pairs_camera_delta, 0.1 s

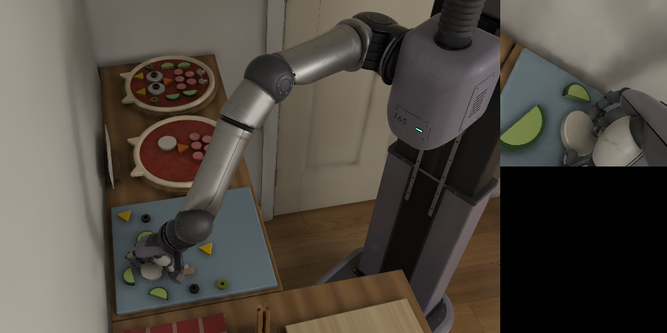R -199 215 1149, -1 70 72, -96 -21 20, 27, tips 13 13 91, 13 67 91, 5 37 62, -8 34 55. Base. Camera 987, 1 -69 -72

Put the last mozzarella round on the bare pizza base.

position x=+0 y=+0 z=+0 grip=-16 thumb thumb_x=+0 thumb_y=+5 thumb_z=-1 index index_x=+1 index_y=-7 index_z=-1 middle middle_x=+0 middle_y=+0 middle_z=-2 ring ring_x=+0 ring_y=+0 ring_z=-2 | base forward=+0 left=+0 turn_left=+0.0
